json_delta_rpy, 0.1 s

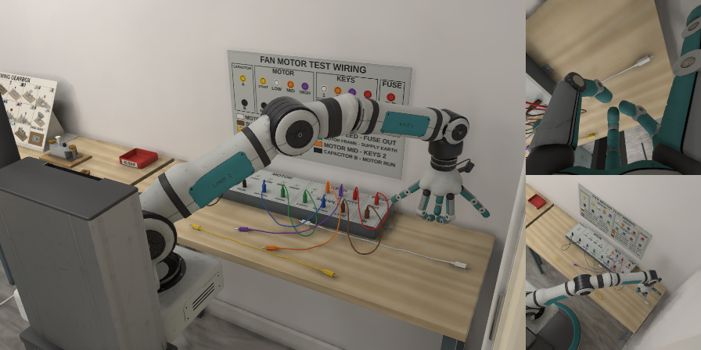R 620 -453 122, 1 -1 -100, -99 -11 0, 16, tips 0 -16 132, 113 -36 129, 9 13 133, -10 13 133, -113 -36 129. Base. Camera -489 -626 814, 75 47 -46, 50 -86 -5

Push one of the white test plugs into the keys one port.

{"arm": {"position": {"x": -3.2, "y": -11.1, "z": -18.5}, "rotation": {"roll": 0.4, "pitch": -0.2, "yaw": -0.7}}}
